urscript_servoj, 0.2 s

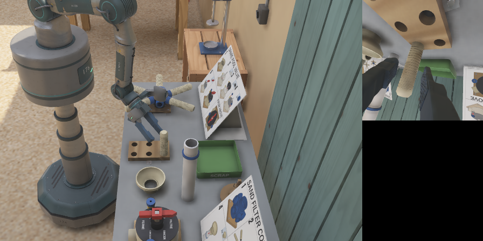R joints 21 71 117 3 -65 1, 580 -216 103, 76 -33 -56, 40 92 0, 47. Torso joints 398. Base. Camera 899 -1351 1192, -15 74 -65, 97 22 3
servoj([0.3579, 1.2378, 2.0494, 0.0442, -1.1274, 0.0138])
rq_move(122)
set_torso([0.398])
set_base([0.000, 0.000, 0.0000])

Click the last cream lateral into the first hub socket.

servoj([0.3597, 1.2427, 2.0459, 0.0417, -1.1370, 0.0078])
set_base([0.000, 0.000, 0.0002])
